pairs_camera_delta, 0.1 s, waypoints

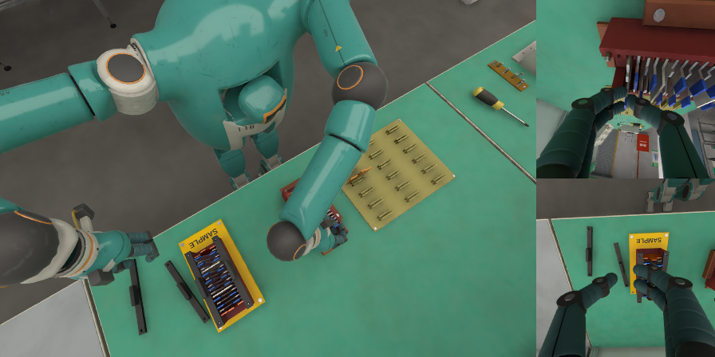R -253 153 460, 3 36 93, 85 -50 17, 21, tips 0 -20 145, 12 18 147, -12 18 147. L 176 126 624, 61 5 79, -47 -78 41, 0, tips 0 8 144, 12 -5 146, -12 -6 146. Base. Camera 713, -3 -36 -93

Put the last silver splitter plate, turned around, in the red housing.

R: position x=+0 y=+0 z=+0 rotation rx=-0.2 ry=+0.1 rz=-0.1 grip=+1 thumb thumb_x=+0 thumb_y=+0 thumb_z=+0 index index_x=+0 index_y=+1 index_z=+0 middle middle_x=+0 middle_y=+1 middle_z=+0 | L: position x=+0 y=+0 z=+0 thumb thumb_x=+0 thumb_y=-5 thumb_z=-3 index index_x=+0 index_y=+6 index_z=-3 middle middle_x=+0 middle_y=+5 middle_z=-2 | base forward=-1 left=+0 turn_left=+0.0
